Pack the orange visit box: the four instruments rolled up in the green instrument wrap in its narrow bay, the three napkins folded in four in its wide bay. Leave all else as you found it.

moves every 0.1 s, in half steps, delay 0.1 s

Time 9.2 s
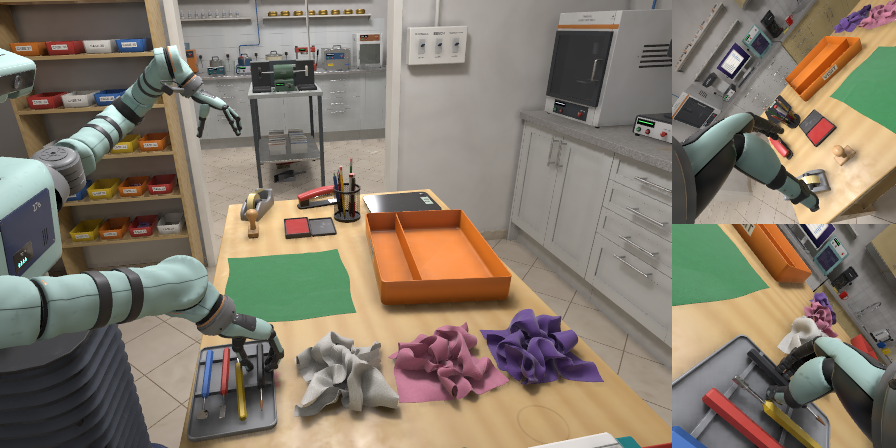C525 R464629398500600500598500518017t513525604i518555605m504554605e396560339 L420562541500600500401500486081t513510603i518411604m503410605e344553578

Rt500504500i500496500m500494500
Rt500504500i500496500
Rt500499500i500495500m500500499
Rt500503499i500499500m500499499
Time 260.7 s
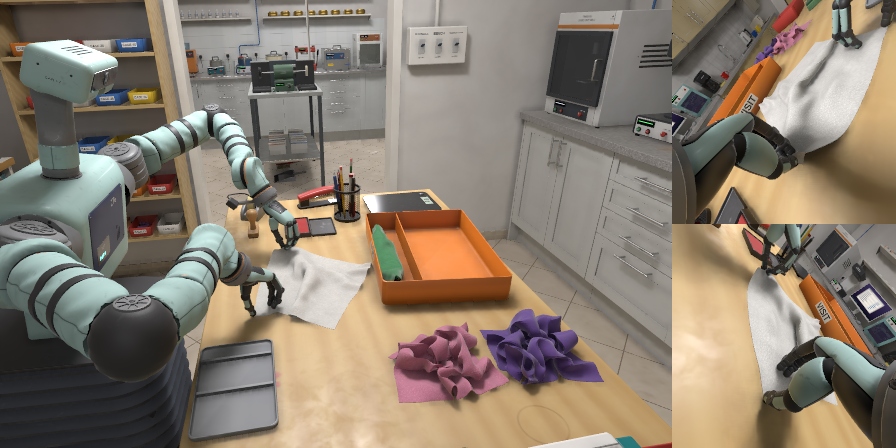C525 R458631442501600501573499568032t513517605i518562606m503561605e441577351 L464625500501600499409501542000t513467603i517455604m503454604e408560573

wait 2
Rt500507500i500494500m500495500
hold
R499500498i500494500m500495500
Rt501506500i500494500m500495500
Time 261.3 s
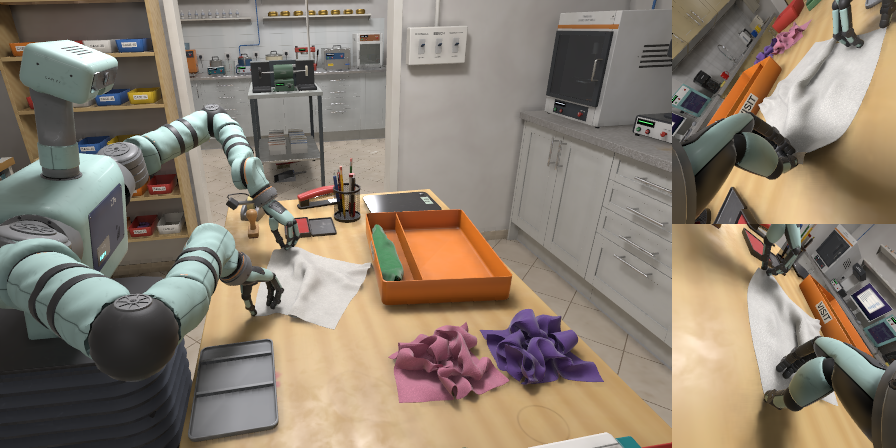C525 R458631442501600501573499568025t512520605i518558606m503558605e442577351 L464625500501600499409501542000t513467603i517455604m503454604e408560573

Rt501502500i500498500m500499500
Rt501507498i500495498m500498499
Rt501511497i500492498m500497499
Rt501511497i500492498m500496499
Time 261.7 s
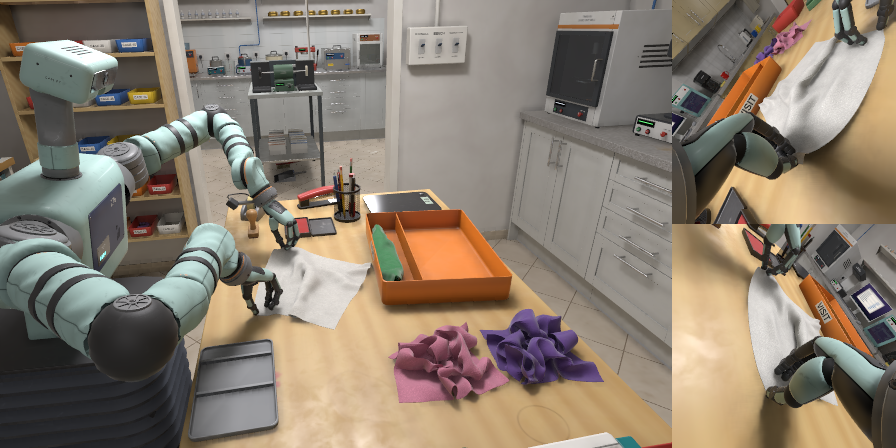C525 R458631442501600501573499568016t513525605i518553605m503555605e441577351 L464626500501600499409501542000t513467603i517455604m503454604e408560573

hold
Rt500504499m500498500
Rt499492503i500506502m500501502
Rm500501501
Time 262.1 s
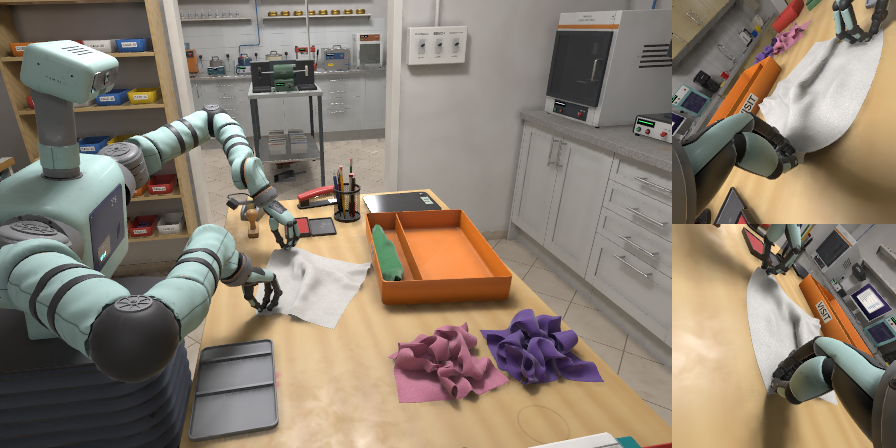C525 R458631442501600501573499568001t514535602i518546604m503551604e441577351 L464626500501600499409501542000t513467603i517455604m503454604e408560573

Rt499493502m500502501
hold
Rt500496500m500501500
Ri500502500
R498498501t500492501i500506500m500505500
R500496500t500487501i500512500m500510500
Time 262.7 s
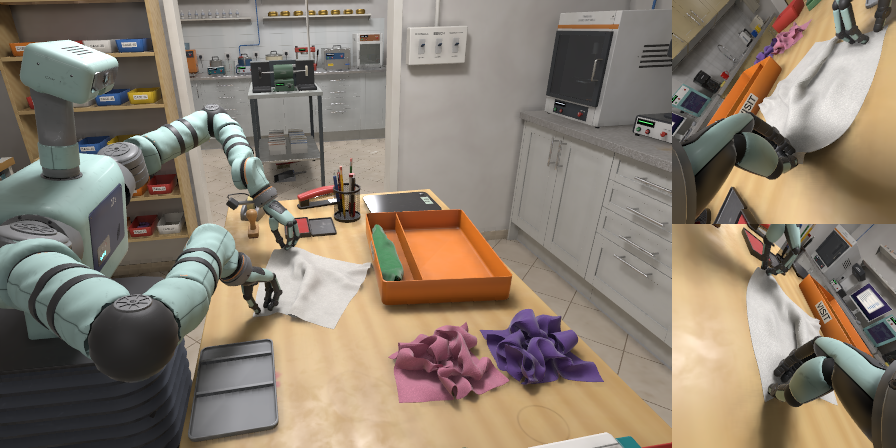C525 R458631442501600501573499568011t513527604i518551605m503552605e441577351 L464626500501600499409501542000t513467603i517455604m503454604e408560573

R501496502498500501500t500487500i500510500
R501496502t500489500i500504500m500504500
R502494503498500501500t500496500
R502494503499500503500t500502500m500499500
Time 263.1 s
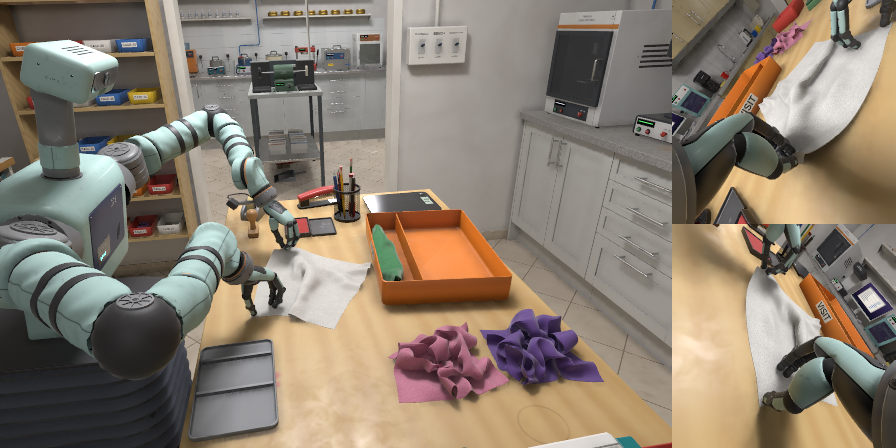C525 R459631442500600500573500568034t513515604i518561605m503561605e442576352 L464626500501600499409501542000t513467603i517455604m503454604e408560573

R500494504499500503500t500505500
R499494503498500501500
R500496500
hold
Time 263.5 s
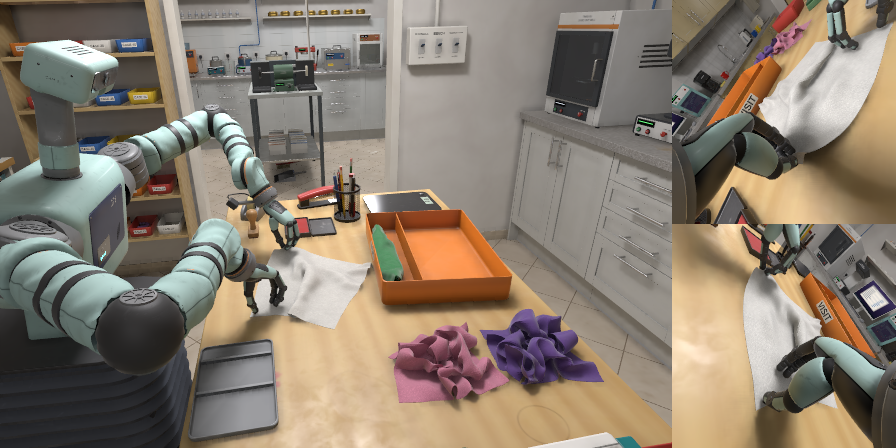C525 R459630443499600499573502568031t513517605i518560605m503560605e443576353 L464625500501600499409501542000t513467603i517455604m503454604e408560573

hold
hold
R494498499
R491496496500498500500
R487496494500496500500
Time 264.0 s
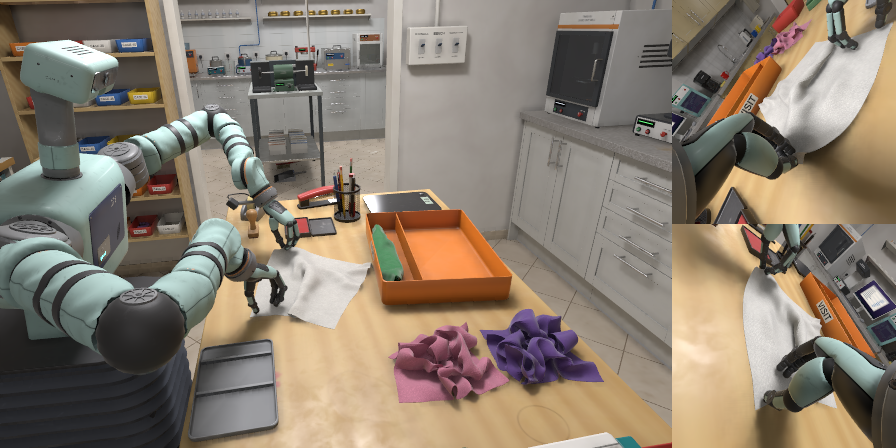C525 R459630443499600499573502568030t513518605i518560605m503560605e443576353 L464626500501600499409501542000t513467603i517455604m503454604e408560573

R486498493500496500500
R490498495
R493500497500498500500
R497502499
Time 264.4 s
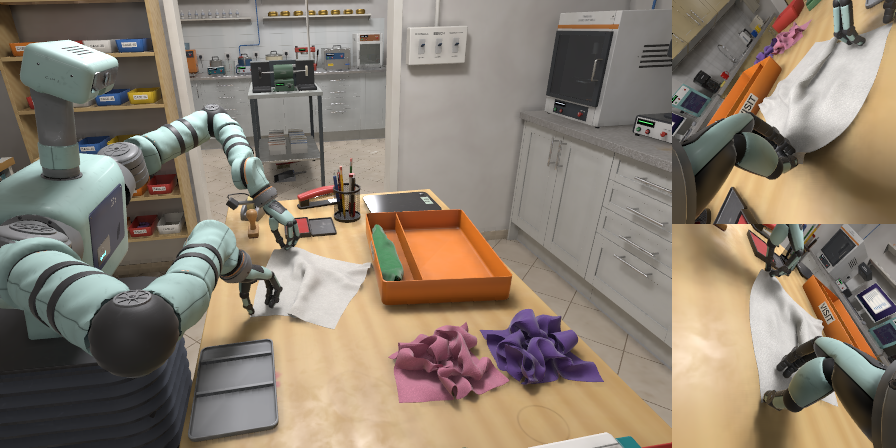C525 R457630442499600499571502570030t513518605i518560605m503560605e442575352 L464625500501600499409501542000t513467603i517455604m503454604e408560573

R497504499
R497504499
R497502499
R497504499
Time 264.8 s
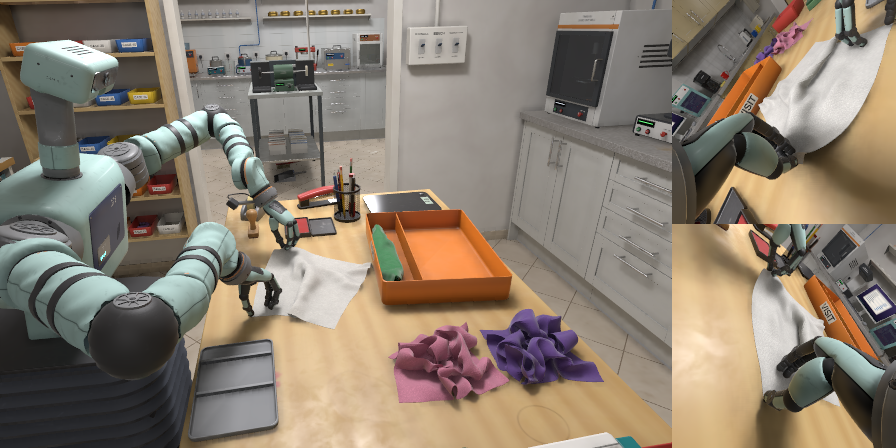C525 R457631441499600499571502571030t513518605i518560605m503560605e441576351 L464626500501600499409501542000t513467603i517455604m503454604e408560573

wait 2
Rt500505500i500496500m500496500
hold
Rt500505500i500496500m500496500
Rt500505500i500496500m500496500
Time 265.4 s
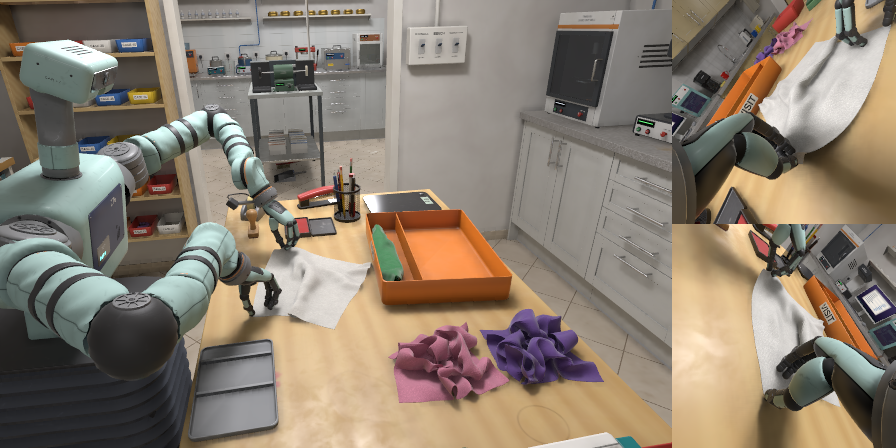C525 R457631442499600499571501571024t513521605i517559605m503557605e441576351 L464626500501600499409501542000t513467603i517455604m503454604e408560573

Ri500496500m500496500
Ri500496500
Rt500503499i500499500m500499500
Rt501508498i500496499m500498499
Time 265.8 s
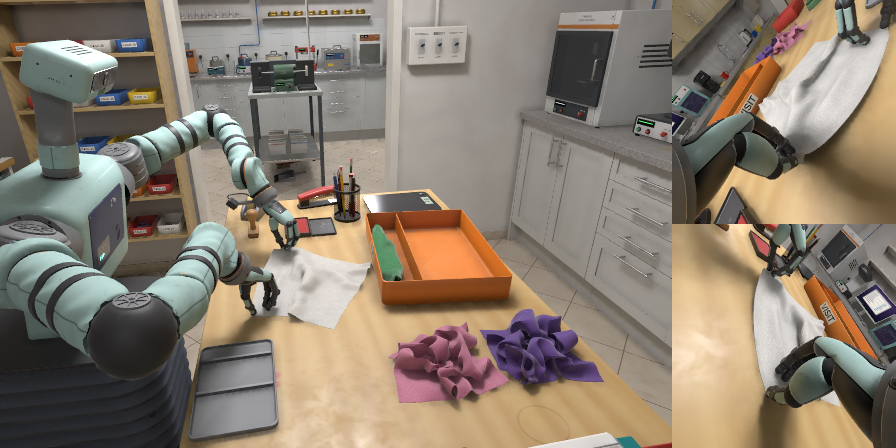C525 R457631442499600499571501571017t513525605i517555605m503553605e441576351 L464625500501600499409501542000t513467603i517455604m503454604e408560573

Rt501512497i500493498m500497499
R499502498t501511497i500493498m500497499
hold
Rt499492503i500503502m500502502 Lm500502499
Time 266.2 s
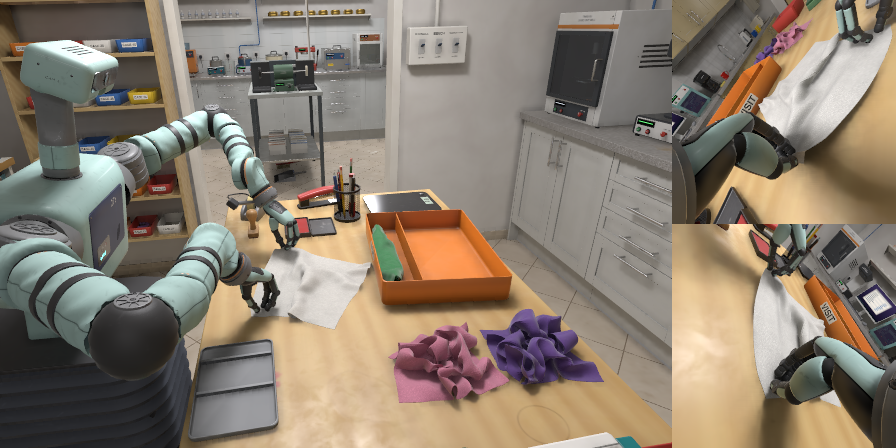C525 R457631442499600499571501571003t514535602i517550604m503550604e442576351 L464626500501600499409501542000t513467603i517455604m503454604e408560573

Rt499490503m500503502
Ri501505502
Rt500494501m500503502
Ri501504502
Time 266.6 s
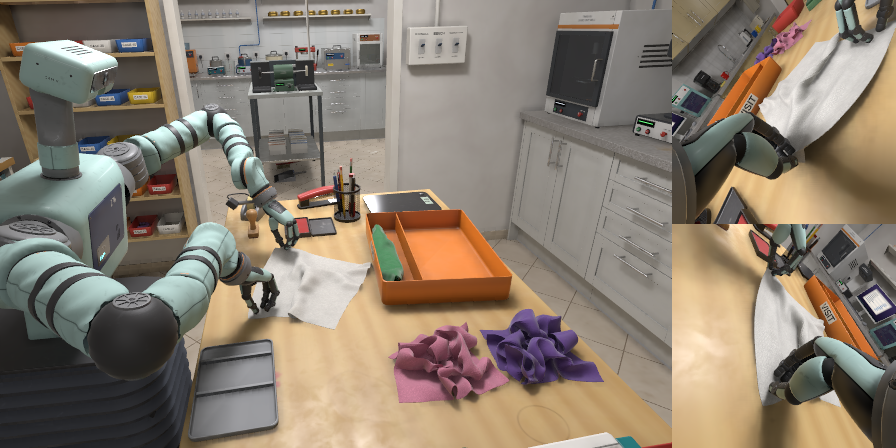C525 R457631441499600499571501571008t513529604i517550605m504551605e442576351 L464625500501600499409501542000t513467603i517455604m503454604e408560573

Rt500496501i500504502m500503502
Ri500505501m500504501
Rt500499500i500505501
Rt500501500i500505501
hold
Rt500501500i500505501
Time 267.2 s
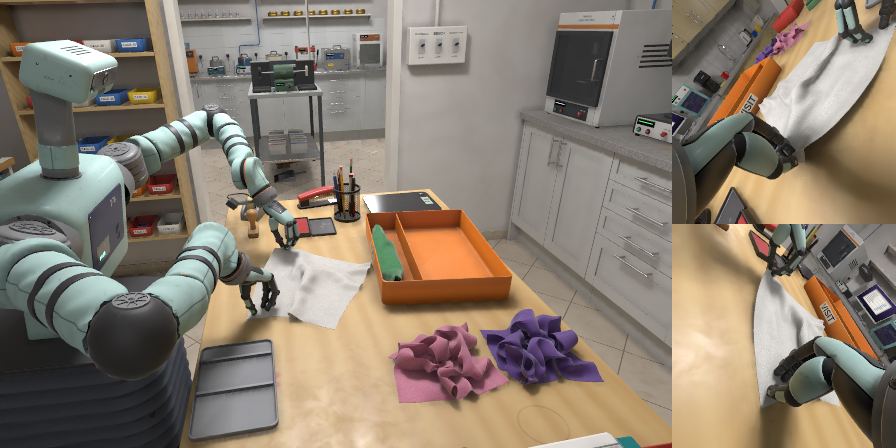C525 R457631441499600499571501571013t513526605i518551605m504552605e441576351 L464625500501600499409501542000t513467603i517455604m503454604e408560573

hold
Rt500494499i500511500m500508500
Rt500490499i500515500m500513500
Rt500489499i500516500m499513500
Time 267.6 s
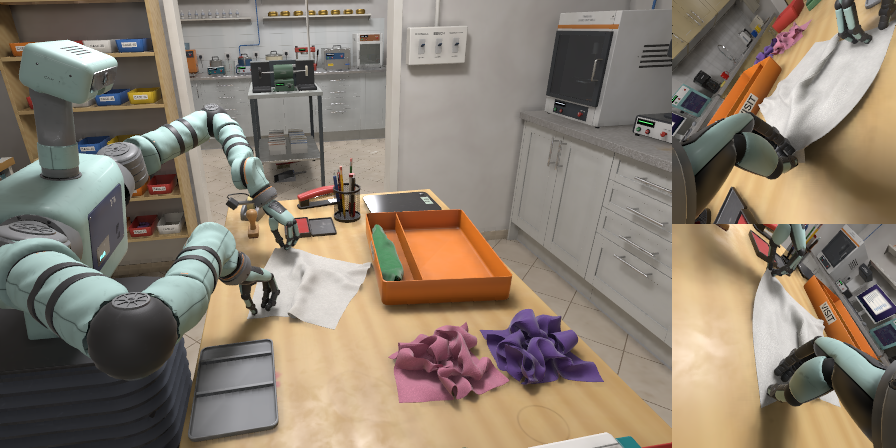C525 R457631441499600499571501571014t513526605i518552605m504553605e441576351 L464625500501600499409501542000t513467603i517455604m503454604e408560573

Rt500494500m499510500
Rt500499501i501508500
Rm500502501
Ri501502500m500500501
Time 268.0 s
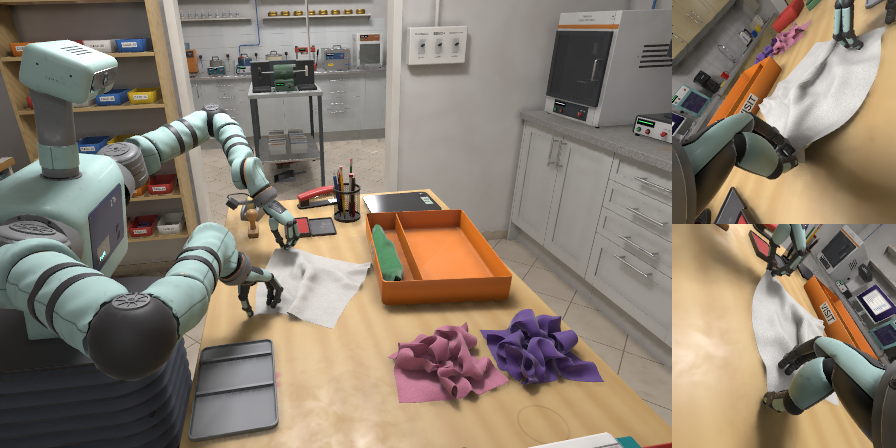C525 R457631441499600499571501571037t513516604i518566605m503566605e441576351 L464625500501600499409501542000t513467603i517455604m503454604e408560573

Rt500501500i500500501m501498501
Ri500498501m501498501
R497502499498500501500i500497500m501497501
Ri500496500m500497501
Ri500495500m500497501
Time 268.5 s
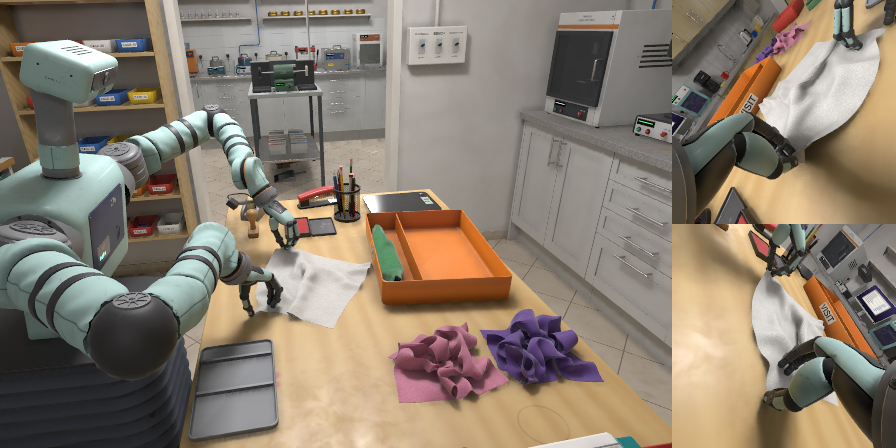C525 R457631442499600499571501571035t513518605i518567606m504565605e442576351 L464625500501600499409501542000t513467603i517455604m503454604e408560573

R496504498i500496500m500497501
Ri500496500
Rm500498500
Ri499497500
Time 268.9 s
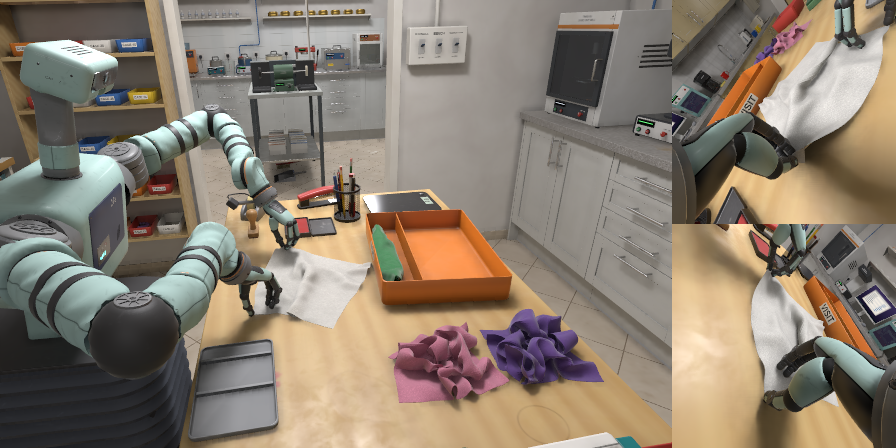C525 R457631442500600499571501571031t513518605i518561606m504561605e442576351 L464625501501600499409501542000t513467603i517455604m503454604e408560573

hold
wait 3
R498506497500500500500
R498508497502500499500
Ri500499500
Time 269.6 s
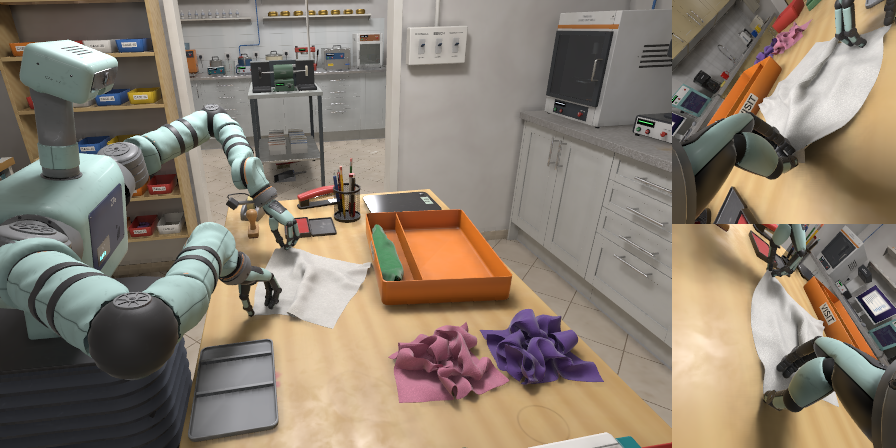C525 R457631442500600499571501571029t513518605i517560605m504560605e441576351 L464625501501600499409501542000t513467603i517455604m503454604e408560573

hold
Rm499501500
hold
Rt500503500i500496500m500497500
Rt500505500i500495500m500495500
hold
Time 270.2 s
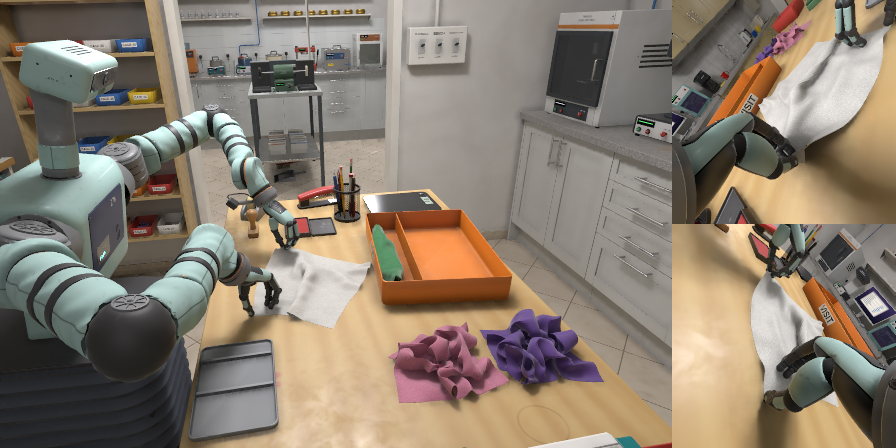C525 R457631442500600500571499571029t513518605i517560605m503560605e441576351 L464626501501600499409501542000t513467603i517455604m503454604e408560573

Rt500504499i500496499m500499499
Rt501512497i500491498m500497499
Rt502518494i500488496m501495498
Rt502517495i500489497
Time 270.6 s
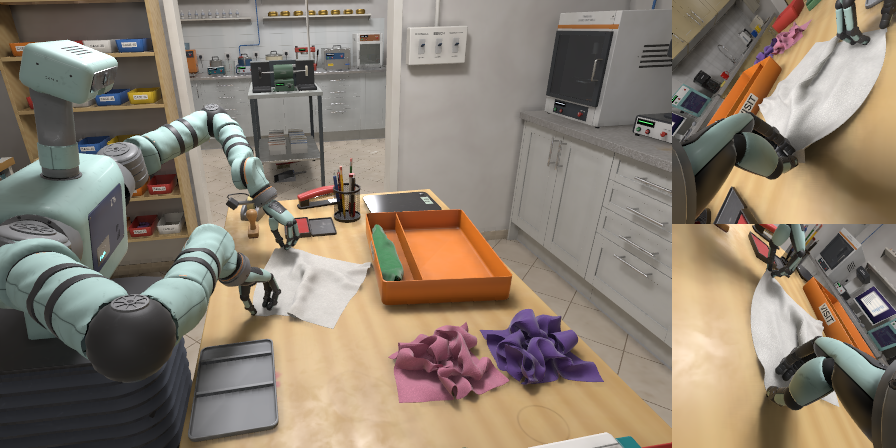C525 R457631442500600500571500571014t513527603i517553604m503554604e441577351 L464626500501600499409501542000t513467603i517455604m503454604e408560573

Rt501510497m500496499
Rt498487505i500508503m500504503
Ri500511503m499506503
Rt499488503i500512503m500507503
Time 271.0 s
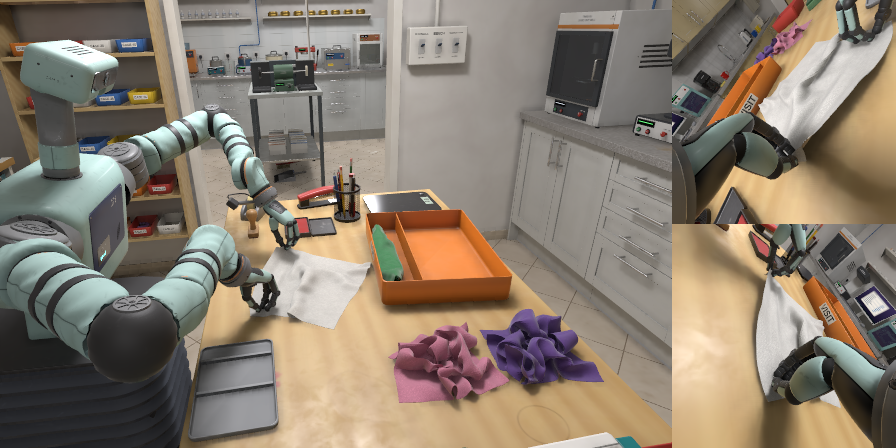C525 R457631442500600500571500571004t513533602i517548603m504551604e441577351 L464625500501600499409501542000t513467603i517455604m503455604e408560573

Rt500490502i501510503m500507503
Rt500489502i501509503
Rt500490501i501509502m500506502
R500500500500500500500t500492501
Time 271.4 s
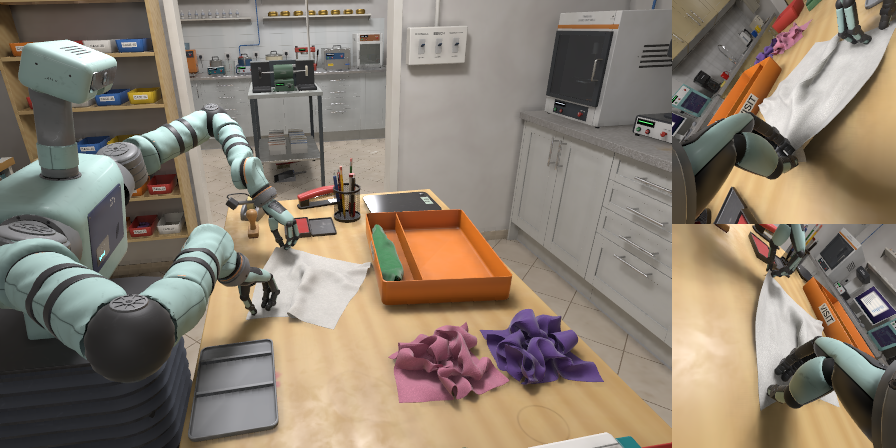C525 R457631441500600500571500571015t513526604i518553605m504554605e441576351 L464625500501600499409501542000t513467603i517455604m503455604e408560573

Ri501509501m499505501
Rt500499501i500506501
Rt500502500i500504501
Rt500503500i500502501m500501501
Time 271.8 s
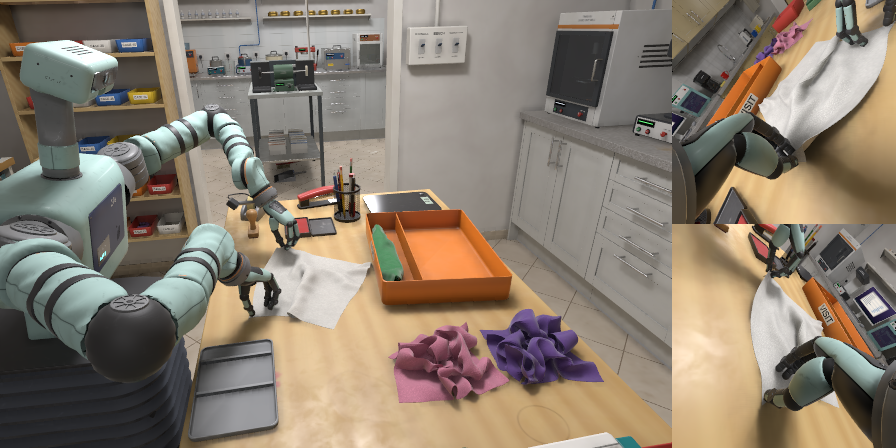C525 R457631441500600500571499571026t513520605i518559606m503558606e441576351 L464626500501600499409501542000t513467603i517455604m503455604e408560573

Rt500503500i500501500
Rm500499501
Ri500500499m500499500
Ri500499500m500499500
Rt500501499i500496499m500499499
Rt500500499i500497499
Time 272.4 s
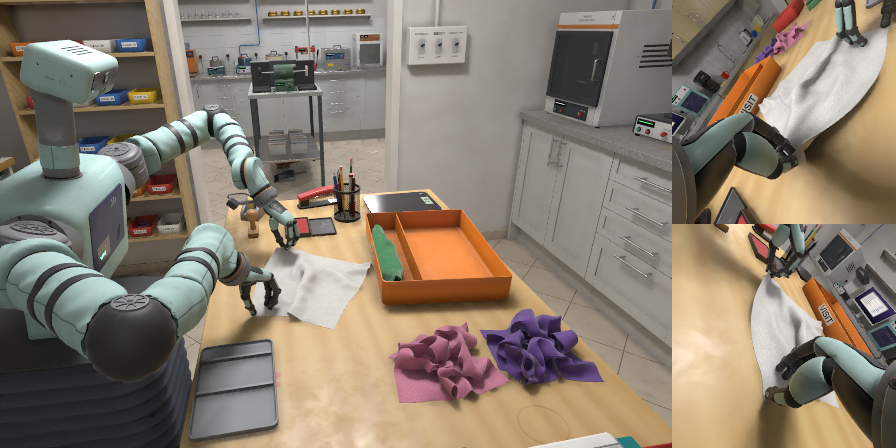C525 R457631442501600500571499571023t513523605i518559606m503557606e441576351 L464626501501600499409501542000t513467603i517455604m503455604e408560573

R497500499t500493499i500504499m501506499
R498498501502500499500t500488500i500510500m501512500
R498496501503500498500t500487500i500509500m501512500
R498494501504500495500t500489500i500504500m500505500
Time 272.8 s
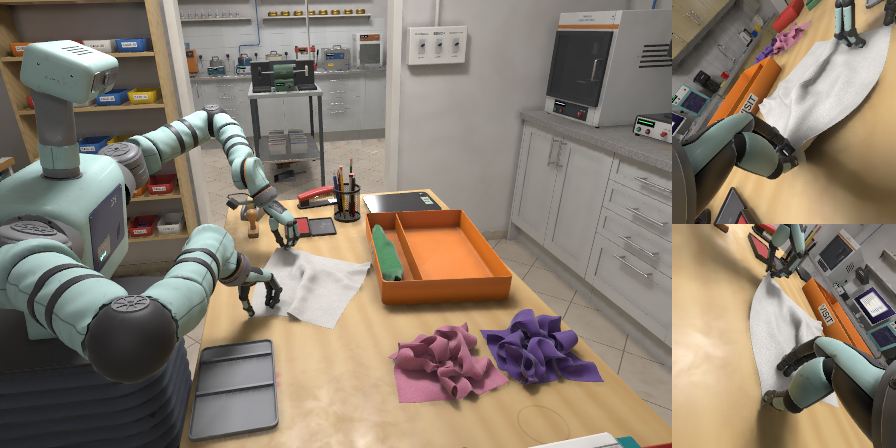C525 R457631442501600501571499571035t513516604i518563605m504565605e441576351 L464626500501600499409501542000t513467603i517455604m503455604e408560573

R498494501504500495500t500495500i500501500m499499500
R498494501504500495500t500501500
R498494501505500497500t500504500
R498494501503500498500
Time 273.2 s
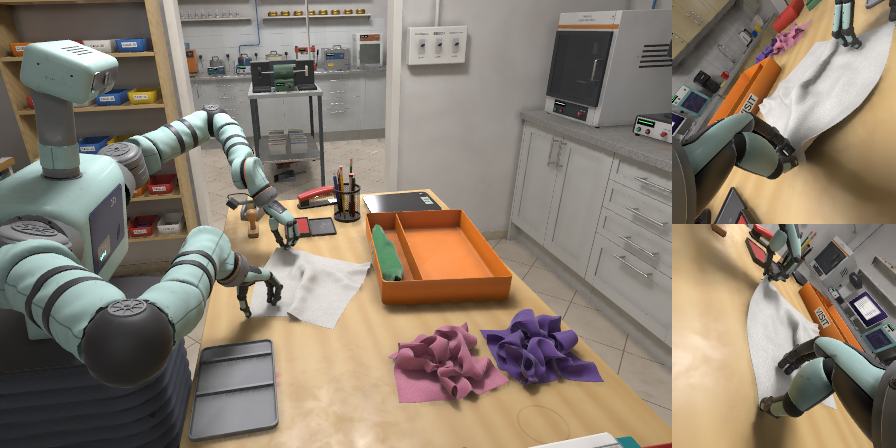C525 R457630442504600504571494571043t513510604i518566605m503566605e440577350 L464625500501600499409501542000t513467603i517455604m503455604e408560573

hold
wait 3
R499500498
R499502498
R498504501
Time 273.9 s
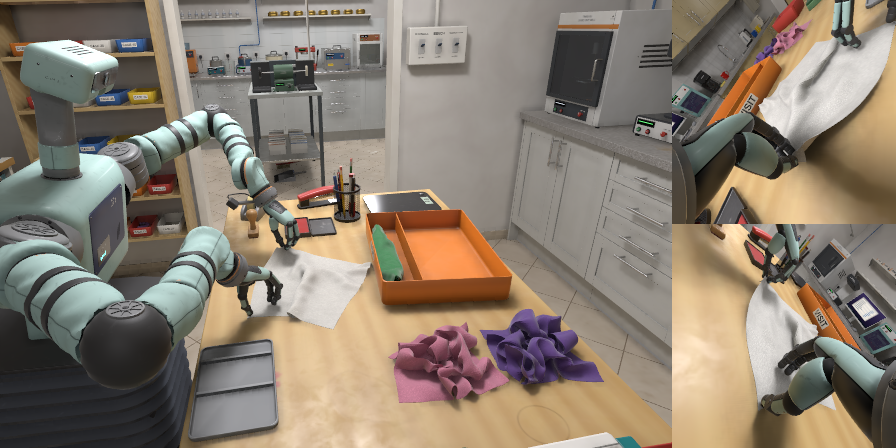C525 R457630442505600505570493571040t513513604i518566605m503566605e440577349 L464625500501600499409501542000t513467603i517455604m503455604e408560573

R498504501
hold
R501502502
R503502505
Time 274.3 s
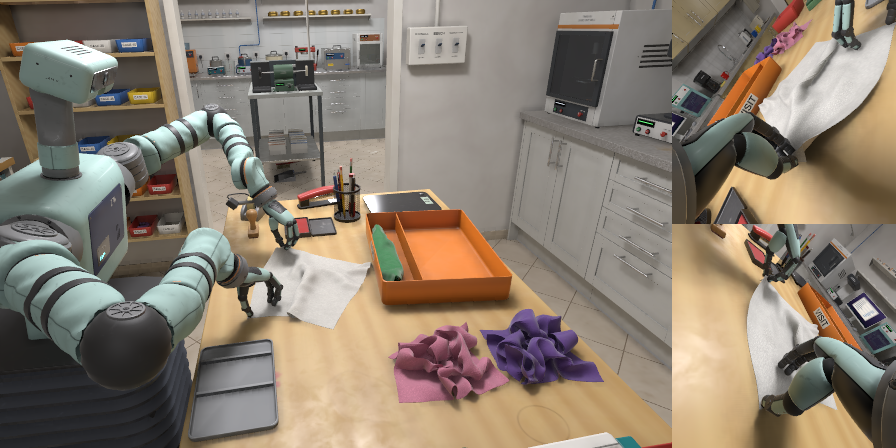C525 R457630442505600505571493571040t512513604i518566605m503566605e440578349 L464625500501600499409501542000t513467603i517455604m503455604e408560573

R504502507
R506502506t501502501
R507502507
R507502507t501504501
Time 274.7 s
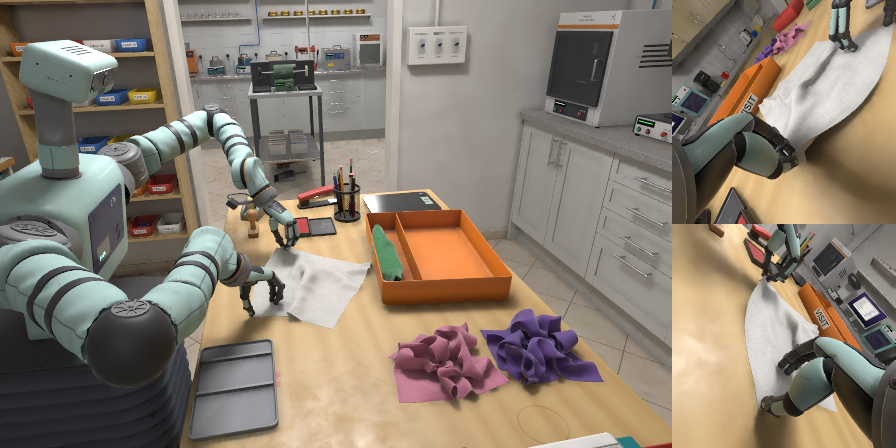C525 R458630443504600505571494571042t512511604i518566605m503566605e441578351 L464625500501600499409501542000t513467603i517455604m503455604e408560573

R506502506
Rt500505500i500498500m500499500
R499504503t500508499i500495500m500497500
Rt501511498i500493499m500496499
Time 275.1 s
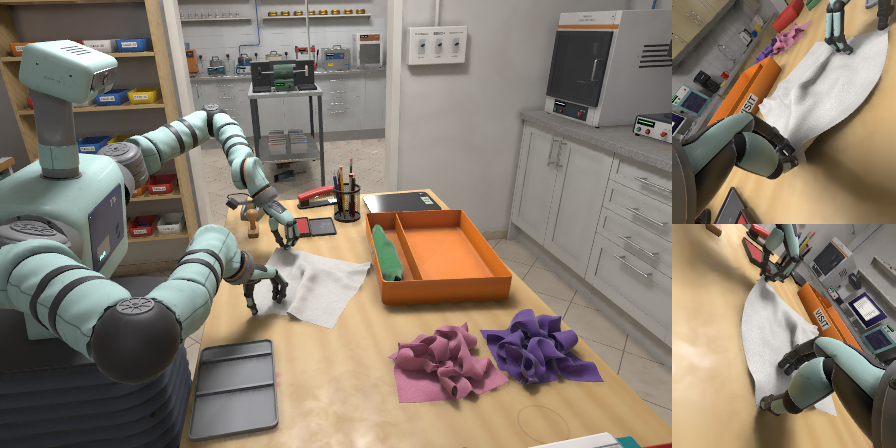C525 R460630444504600504571494571042t513511605i518565605m503565605e442578352 L464626500501600499409501542000t513467603i517455604m503455604e408560573

Rt501509498
Rt501505500m500497500
Rt500501500i500499500
Rt499493501i500507501m500504501
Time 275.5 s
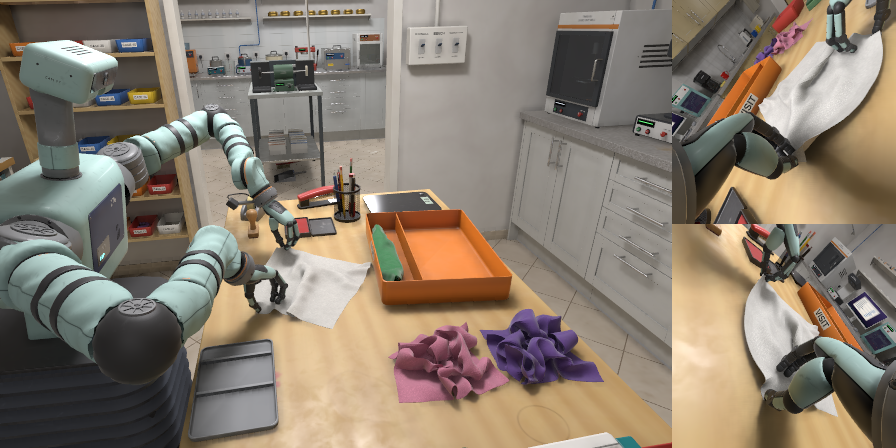C525 R460631445504600505571494571028t513519604i518559604m503561605e442578352 L464626500501600499409501542000t513467603i517455604m503455604e408560573

Rt499491501
Rt499490501
Rt500490501
hold
Rt500492501
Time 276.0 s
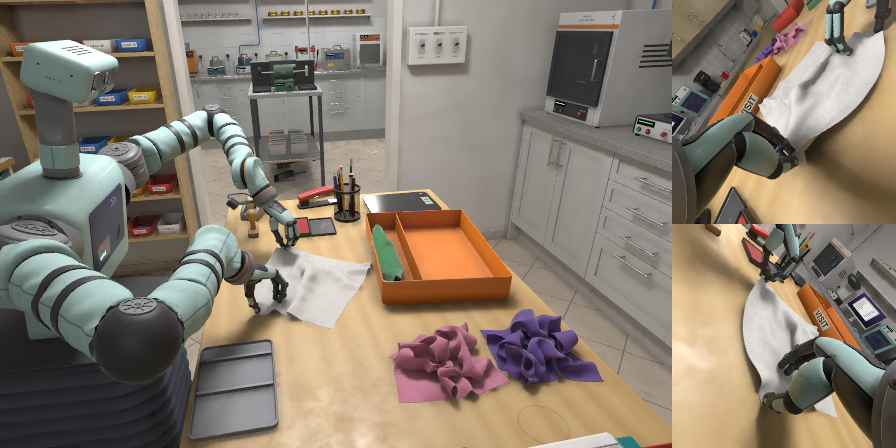C525 R460630445504600505571493571038t512514604i518565605m503565605e442578352 L464626501501600499409501542000t513467603i517455604m503455604e408560573

hold
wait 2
R499506498497500502500
R499508498493500507500t501496500
R499508498494500506500
